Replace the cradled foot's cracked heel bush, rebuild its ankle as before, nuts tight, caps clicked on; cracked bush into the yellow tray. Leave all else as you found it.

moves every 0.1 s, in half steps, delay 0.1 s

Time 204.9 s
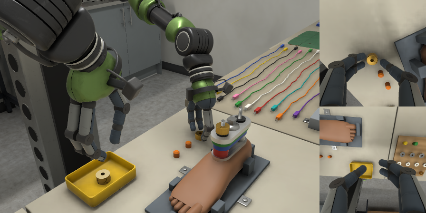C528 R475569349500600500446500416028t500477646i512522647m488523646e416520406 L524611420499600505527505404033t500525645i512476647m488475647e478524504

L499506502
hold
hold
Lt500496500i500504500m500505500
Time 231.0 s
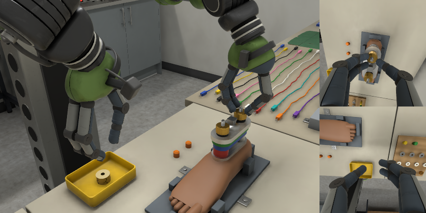C528 R475569349500600500446500416028t500477646i512522647m488523646e416520406 L541577391496600504571506429018t500517645i512481647m488484647e491516478

L500488504496430498500i500502500
L499494506498386499500i500505498
L498496504498366499500
L500498504501358498500
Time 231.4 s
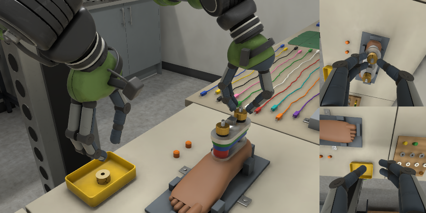C528 R475569349500600500446500416028t500477646i512522647m488523646e416520406 L541577392495600502592505461018t500518645i512482647m488484647e490514475

L501498503501356498500
L501498503501356498500
L501498503501356498500
L500496504500356500500
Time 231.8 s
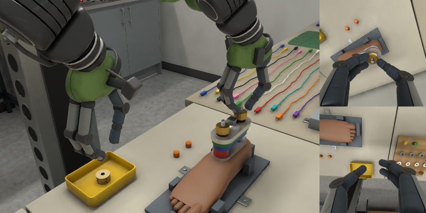C528 R475569349500600500446500416028t500477646i512522647m488523646e416520406 L541577392495600498591505542017t500518645i512483647m488484647e494507463

L497496505500356500500
L497496505502356501500
L497496505502358501500
L499496506502358501500
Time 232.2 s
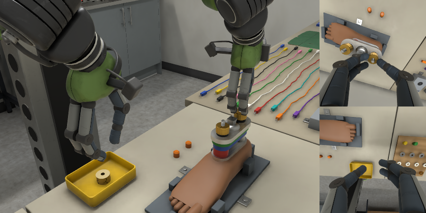C528 R475569349500600500446500416028t500477646i512522647m488523646e416520406 L541577392499600495529505596017t500518645i512483647m488484647e501495453

L497498505502358501500
L497496505502356501500
L497496505500356500500
L497496505499356502500
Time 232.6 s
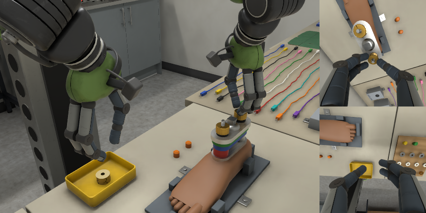C528 R475569349500600500446500416028t500477646i512522647m488523646e416520406 L541577392503600496449505586017t500518645i512483647m488484647e509489450

L497498505499358502500
L495496504499390502500
L495496504501434503500
hold
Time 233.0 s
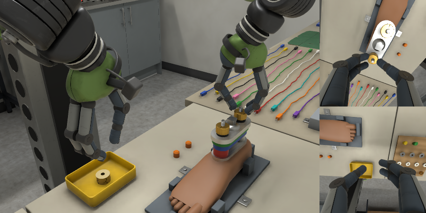C528 R475569349500600500446500416028t500477646i512522647m488523646e416520406 L541576392505600499404505529017t500518645i512483647m488484647e509496458

hold
hold
hold
L501500503498454499500
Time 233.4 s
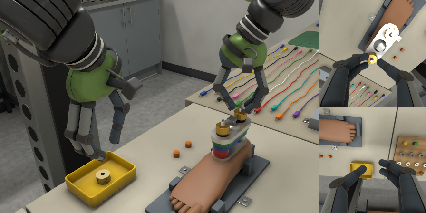C528 R475569349500600500446500416028t500477646i512522647m488523646e416520406 L540576392504600499403504522017t500518645i512483647m488484647e509496458

L501500503498408499500
L499500502500372500500
L499498502500362500500t500498500i500502500m500502500
L499498502500358500500t500495498i500505498m500505498
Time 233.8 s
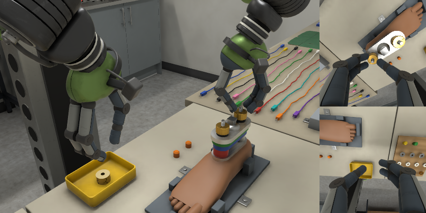C528 R475569349500600500446500416028t500477646i512522647m488523646e416520406 L541577392505600501404505472017t500518645i512483647m488484647e505505467

L499498502497356501500t500498500i500502500m500502500
L499498502497356501500t500494498i500505498m500505498
L499498502497356501500t500501501i500499501m500499501
L499498502498356499500t500496499i500504499m500504499
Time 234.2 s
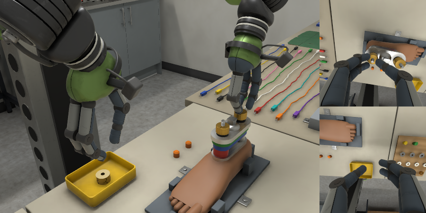C528 R475569349500600500446500416028t500477646i512522647m488523646e416520406 L541577392502600505456505410009t500513644i512487645m488488646e497513477

L500498500498364499500t500503502i500498501m500498501
L499504497498404499500
L499510497500448500500
L499516502
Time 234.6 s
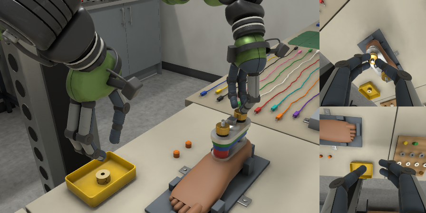C528 R475569349500600500446500416028t500477646i512522647m488523646e416520406 L541577391498600504525505403011t500515645i512486646m488487646e492516480

L498514504503504499500
L495516504503544499500
L495516504502588501500
L495514504502622501500i500499501
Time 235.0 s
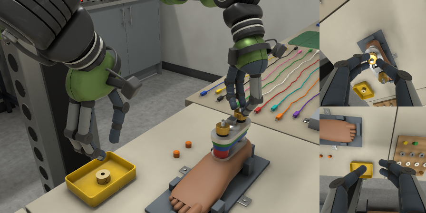C528 R475569350500600500446500416028t500477646i512522647m488523646e416519406 L541577391500600506517506402012t500516646i512486646m488487645e494515478

L498514504499640502500i500499502m500498502
L495514504499646502500m500497502
L497514505498646504500t500500499i500498502
L497514505498646504500
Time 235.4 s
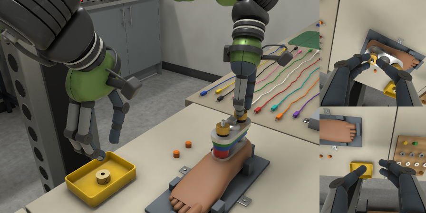C528 R475569349500600500446500416028t500477646i512522647m488523646e416519406 L541577391505600506443507418012t500516646i512487646m488487645e501510472

L497514505498646504500i500497503m500496503
L497514505500648504500t500499500m500495503
L495514506501648503500t500498499i500499501m500498501
L494514508503646504500t500493498i500502500m500501500
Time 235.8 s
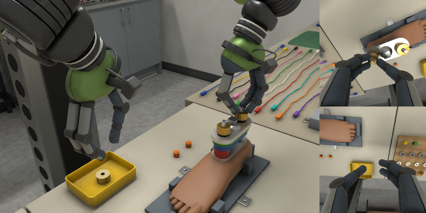C528 R475569349500600500446500416028t500477646i512522647m488523646e416519406 L541577391508600500401508487011t500517645i512488646m488488645e507500462

L493514510503646504500t500491497i500504499m500504499
L495514509503646504500t500490497i500505499
L495514509504646505500t500489496i500506498m500505498
L495514509504646505500t500491497
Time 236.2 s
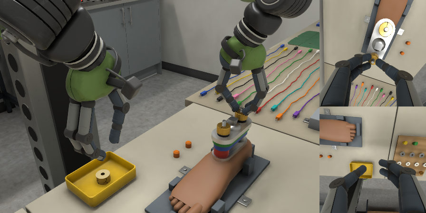C528 R475569349500600500446500416028t500477646i512522647m488523646e416519406 L542577392507600495424509564008t500514644i512489645m488490645e509490451

L497514510504646502500t500492498i500505499m500503499
L497512510504646502500t500491497i500506499
L497512510502646501500m500501500
L498514508502646501500
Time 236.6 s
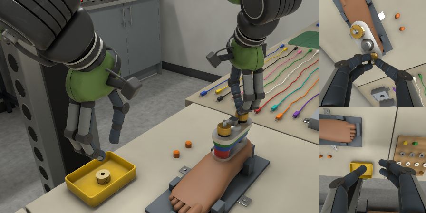C528 R475569349500600500446500416028t500477646i512522647m488523646e416520406 L542578392501600492497508600006t500514644i512488645m488493644e503493452

L498514508503646499500t500492497
L499514506503646499500t500493498i500505500m500499501
L497512505504646497500
L498512504502646496500t500494498i500504500
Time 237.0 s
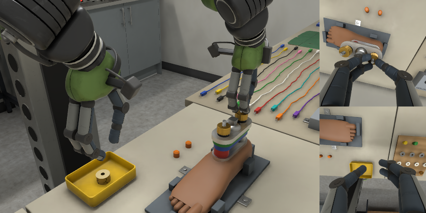C528 R475569349500600500446500416028t500477646i512522647m488523646e416519406 L542578392495600494572508569006t500514644i512488645m488493644e496504461

L499514502501646498500t500495499i500503500m500498501
L499514502501646498500t500496499i500502500m500497501
L499514502501644498500t500497500i500501501
L497514501499642497500t500499500i500501501m500496501
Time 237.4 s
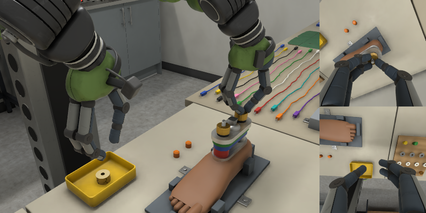C528 R475569350500600500446500416028t500477646i512522647m488523646e416519406 L542578392493600500599507493006t500513644i512488645m488492644e491512472

L497512501498638499500i500501501
L497504501496604498500t500501500i500500501m500496501
L499494502496560495500t500503501i500498502m500494502
L498492504t500505501i500497501m500494502
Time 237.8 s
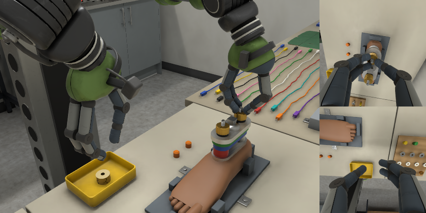C528 R475569349500600500446500416028t500477646i512522647m488523646e416520406 L541578391496600504571506430008t500513644i512487645m488489645e491516478

L498492504i500497501m500495501
hold
hold
hold
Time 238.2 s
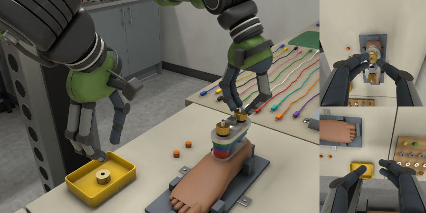C528 R475569349500600500446500416028t500477646i512522647m488523646e416520406 L541577391497600503567504426016t500517645i512484646m488484646e490516479

hold
L501500503499456502500
L503500504499412502500
L501500503500376500500
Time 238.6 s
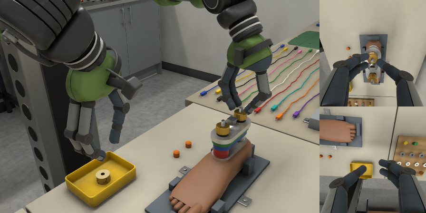C528 R475569349500600500446500416028t500477646i512522647m488523646e416520406 L541577392496600503575505434017t500517645i512484647m488483646e490516478

L500498504501362498500
L500498504501358498500
L500496504501356498500
L501498503501356498500
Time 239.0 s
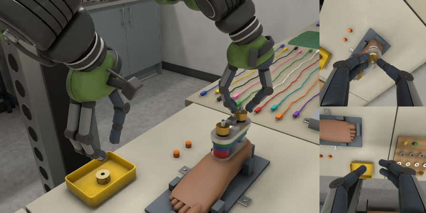C528 R475569349500600500446500416028t500477646i512522647m488523646e416520406 L541577392495600499600505506017t500517645i512484647m488483646e492511469

L500498504501356498500
L500498504501356498500
L499496506500356500500
L497496505502358501500
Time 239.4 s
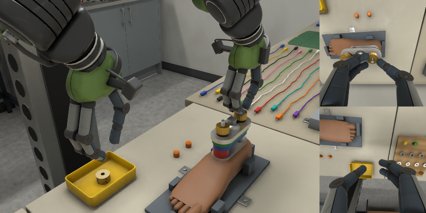C528 R475569349500600500446500416028t500477646i512522647m488523646e416520406 L541577392497600496562505578017t500517645i512484647m488483646e498501457

L497496505502358501500
L497496505502358501500
L497496505502356501500
L497496505500356500500
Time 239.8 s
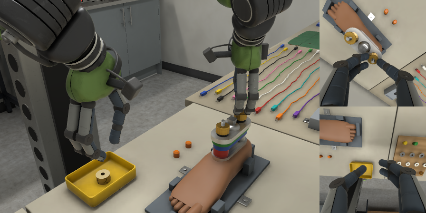C528 R475569349500600500446500416028t500477646i512522647m488523646e416520406 L541577392501600495484505599017t500517645i512484647m488483646e506489449

L497496505500356500500
L497498505499356502500
L497498505499356502500
L496498503499358502500
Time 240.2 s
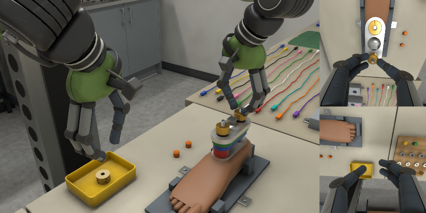C528 R475569349500600500446500416028t500477646i512522647m488523646e416520406 L541577392505600497416505554017t500517645i512484647m488483646e509493455

L496496503499358502500
L496498503499356502500
L498498504499356502500t500498500i500502500m500502500
L497498501499356502500t500496499i500504499m500503499
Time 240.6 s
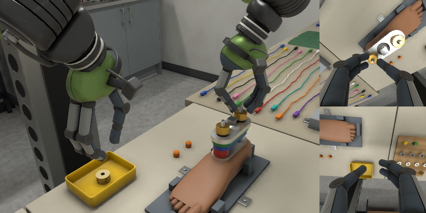C528 R475569349500600500446500416028t500477646i512522647m488523646e416520406 L541577392505600501404505474017t500517645i512484647m488483646e505505467

L499498502497358501500t500499500i500502500m500502500
L499498502497356501500t500494498i500505499m500504499
L499498502498356499500t500501501i500499501m500500501
L502498501498356499500
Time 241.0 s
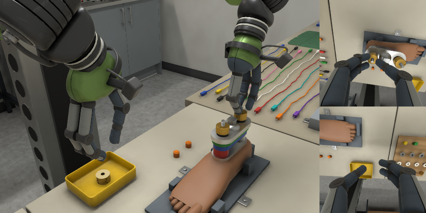C528 R475569349500600500446500416028t500477646i512522647m488523646e416520406 L541577392502600505455505411009t500513644i512487646m488487646e497513477

L500498500498362499500
L500504500498400499500i500499500
L498510499500444500500
L499516502502480501500
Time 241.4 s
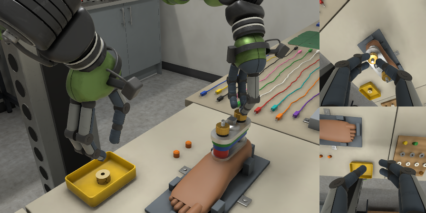C528 R475569349500600500446500416028t500477646i512522647m488523646e416520406 L541577391499600505524505403013t500516646i512486647m488486647e492516480

L499514502502500501500
L496512503502540501500
L495512504503584499500
L495512504502618501500i500501500
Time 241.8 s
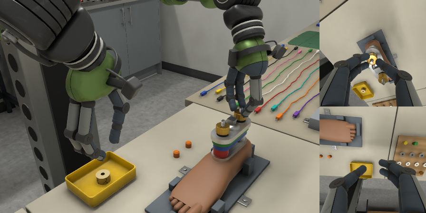C528 R475569349500600500446500416028t500477646i512522647m488523646e416519406 L541578391499600506518506402013t500515645i512485647m488485647e494515479

L495510504500634500500
L495510504499638502500
L497510505499640502500
L497510505499640502500i500501500m500501500
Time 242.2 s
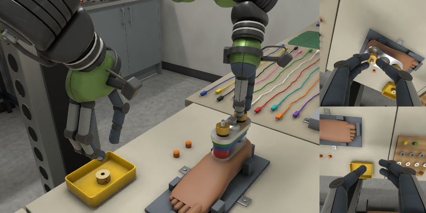C528 R475569349500600500446500416028t500477646i512522647m488523646e416519406 L541578391504600506447507415013t500516645i512485646m488485647e500510473

L497510505501640503500
L497510505501640503500
L498510508501640503500
L498510508501640503500
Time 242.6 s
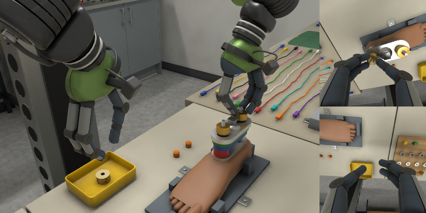C528 R475569349500600500446500416028t500477646i512522647m488523646e416519406 L541578392508600501403508479014t500516645i512485646m488486647e507501463

L498510508503634504500
L496510507503598504500t500499500i500501501
L496510507503556504500
Lt500498500
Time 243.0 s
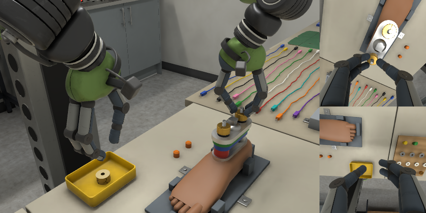C528 R475569349500600500446500416028t500477646i512522647m488523646e416519406 L541578392506600497411507545014t500517645i512486646m488486646e510492454

Lm500499500
hold
Lt500497500i500499501
L497506505t500505500i500490500m500490500
L497498505t500508500i500487500m500487500
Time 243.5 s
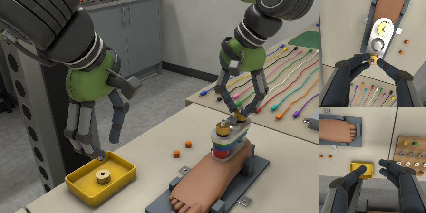C528 R475569349500600500446500416028t500477646i512522647m488523646e416520406 L541578392506600497413507549014t500517646i512486647m488486646e510492454

L497492505501488503500t500509500i500486500
L496486503499462502500t500506500i500494500m500496500
L495490504499436502500t500502500i500501500
L495494504499420502500t500499500i500503500m500502500
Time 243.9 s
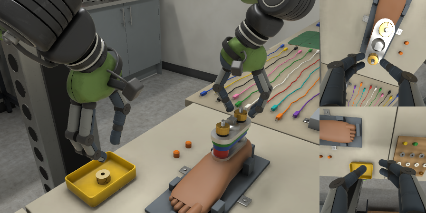C528 R475569349500600500446500416028t500477646i512522647m488523646e416520406 L541578392505600498408506539035t500526646i512474647m488475646e509496457

L495500504498428499500
L496508503497452496500
L499516502499478493500
L500516500
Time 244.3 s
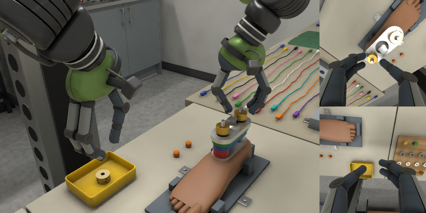C528 R475569349500600500446500416028t500477646i512522647m488523646e416520406 L540578392507600500400507503031t500525646i512476647m488476646e507500462

L499512502
L499506502
L498504504
hold
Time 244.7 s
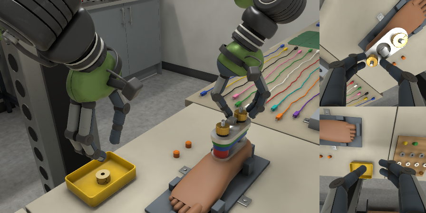C528 R475569349500600500446500416028t500477646i512522647m488523646e416520406 L541580392509600500400509501031t500525646i512476647m488476646e507500461

hold
hold
Lt500495500i500505500m500504500
hold
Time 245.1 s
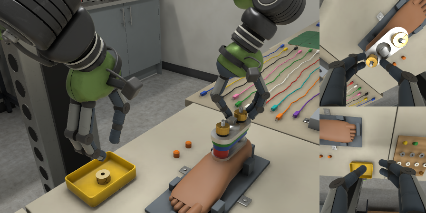C528 R475569349500600500446500416028t500477646i512522647m488523646e416520406 L541581392509600500400509501030t500524646i512477647m488477646e507500461

Lt500495500i500505500
Lt500497500i500504500m500504500
Lt500492497i500505498m500505499
Lt500485494i500511496m500510497
Lt500485494i500511496
Li500512496m500510496
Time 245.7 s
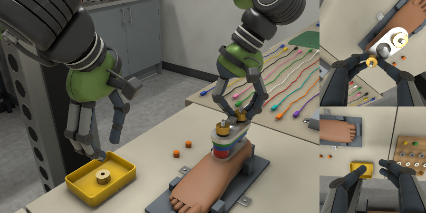C528 R475569349500600500446500416028t500477646i512522647m488523646e416520406 L541581392509600500400509501019t500518645i512482646m488482646e507500461

Lm500510497
hold
Li500511496m500509497
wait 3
L500496504t500488496i500510497
hold
hold
L499496506500528500500m500508498
L499496506500556500500
L499496506500578500500
L501498507500584500500
